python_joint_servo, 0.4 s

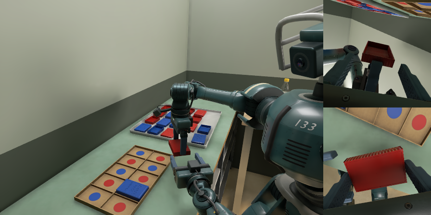R joints 90 52 -75 120 -82 103 68, 381 -198 152, 0 0 -100, 0 -100 0, 93. L joints 67 31 -91 108 3 13 -116, 379 -124 138, -1 -100 0, 100 -1 0, 80. Torso joints 368. Base. Camera 566 461 549, -16 -93 -34, -98 17 0
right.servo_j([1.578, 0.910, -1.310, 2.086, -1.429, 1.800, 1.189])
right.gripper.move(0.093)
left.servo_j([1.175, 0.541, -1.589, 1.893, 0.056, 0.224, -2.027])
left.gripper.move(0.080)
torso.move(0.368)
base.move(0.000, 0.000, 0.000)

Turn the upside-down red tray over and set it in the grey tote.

right.gripper.move(0.081)
left.servo_j([1.178, 0.405, -1.582, 1.812, 0.043, 0.169, -2.008])
